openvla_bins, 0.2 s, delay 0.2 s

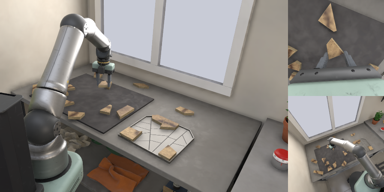R -222 -67 1411, -6 88 47, 98 15 -14, 50. Base. Camera 685, 6 -88 -46

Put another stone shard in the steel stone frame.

154 142 104 126 139 133 94 128 128 128
